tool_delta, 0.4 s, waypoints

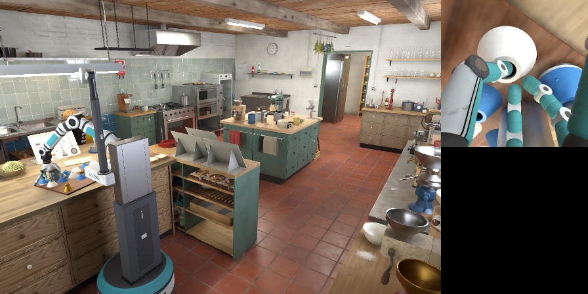R -1369 924 2099, 0 100 0, -66 0 75, 19, tips 0 -18 147, 113 -37 129, 11 14 147, -11 14 147, -108 -35 134. Base. Camera 975, 0 30 96, 100 0 0

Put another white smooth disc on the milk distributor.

R501500501500500500492t500505500i500500500m497496500r503496500l495499496 B500500500
